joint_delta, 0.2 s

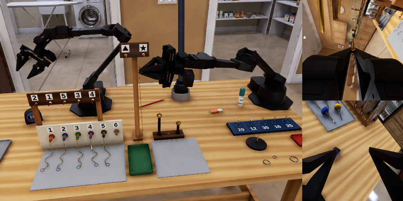R joints -92 -42 135 31 54 102, 135 -727 1045, 39 -56 -73, -50 -79 34, 66. L joints 61 53 22 11 15 89, 428 -205 1159, 44 -90 0, -15 -8 -99, 6. Camera 1180 -214 1477, -87 4 -49, 5 100 -1

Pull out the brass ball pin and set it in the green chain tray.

L501502501497497503495
